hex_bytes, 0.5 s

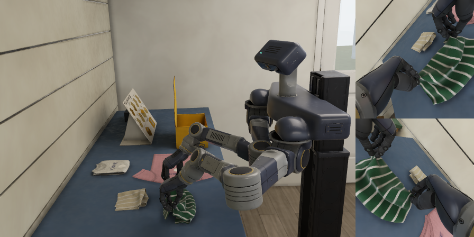R -51 661 1290, -8 100 -2, -94 -8 -32, 0, tips 16 43 123, 21 57 125, 4 56 125, -12 51 122, -28 53 109. L -51 661 1113, -7 100 3, 93 7 -35, 0, tips 15 -39 124, 21 -52 126, 4 -52 126, -12 -47 122, -28 -49 109. Base. Camera 728, -1 29 96, 100 4 0

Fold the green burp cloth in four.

7E28A05E583F8057FDFFF8008008008008008008008008008008008008008008007DD7585E87CB8067FFFFF800800800800800800800800800800800800800800800800800800
